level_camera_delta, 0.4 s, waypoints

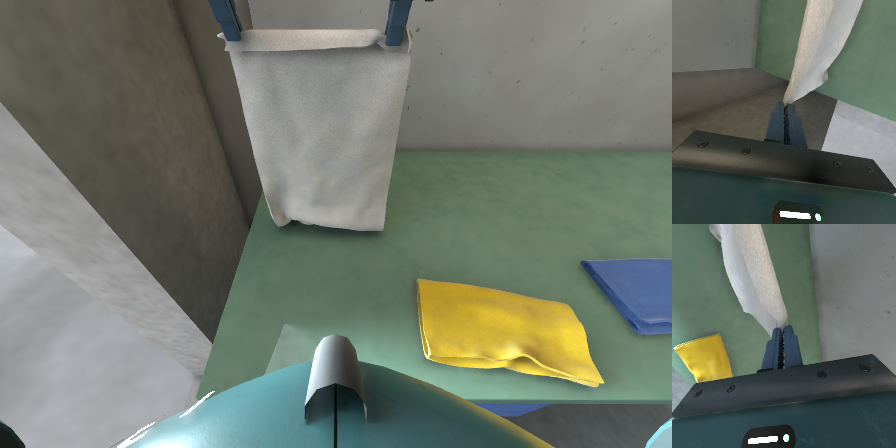R 80 68 441, 0 88 47, 1 -47 88, 4. L -142 63 440, 0 87 48, 0 48 -87, 4. Base. Head 0 45. Camera 1285, 0 71 71, 100 0 0

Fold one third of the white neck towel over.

R500539461492499500496 L500539460491499500496 E500500
